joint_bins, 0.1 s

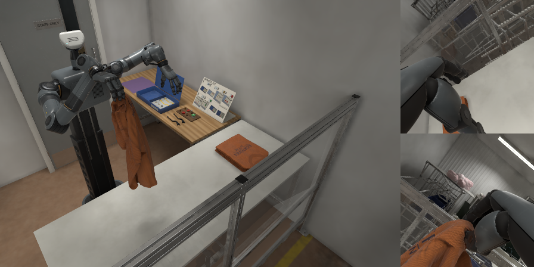R joints 72 35 -22 103 21 -94 42, 659 -117 1617, 57 0 -82, 82 0 57, 0, tips 19 43 121, 25 59 125, 6 59 127, -13 49 121. L joints 47 101 -21 127 89 -76 47, 521 299 1449, 0 0 -100, -100 0 0, 96, tips 17 13 122, 29 -106 123, 6 -107 125, -18 -107 121. Torso joints 909. Base. Camera 1585 -662 2195, -51 61 -60, 75 66 2

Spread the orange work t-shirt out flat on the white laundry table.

129 128 128 127 128 128 128 0 128 128 128 128 128 128 128 128 128 128 128 128 130 128 126 128 129 128 128 255 128 128 128 128 128 128 128 128 128 128 128 128 127 128 128 128
